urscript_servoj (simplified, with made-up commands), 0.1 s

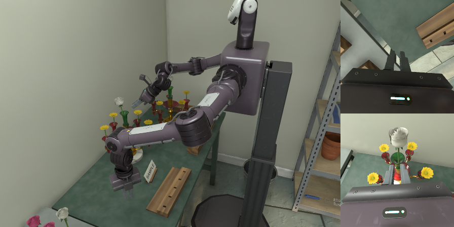R joints 66 8 -70 92 -63 -64 -56, 573 117 358, 73 21 -64, 27 -96 -1, 15. L joints 75 87 -96 88 -69 0 -130, 375 541 191, 0 0 -100, -66 -75 0, 12. Torso joints 851. Base. Camera -72 1105 984, 35 -79 -51, -92 -39 -3
right: servoj([1.1493, 0.1450, -1.2237, 1.6047, -1.0916, -1.1228, -0.9842])
right: rq_move(220)
left: servoj([1.3029, 1.5135, -1.6710, 1.5305, -1.2013, -0.0033, -2.2716])
left: rq_move(226)
set_torso([0.851])
set_base([0.000, 0.000, 0.0000])

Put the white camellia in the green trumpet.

right: servoj([1.0600, 0.1528, -1.1725, 1.7204, -1.2443, -1.2277, -0.8646])
right: rq_move(139)
set_base([0.000, 0.000, 0.0003])
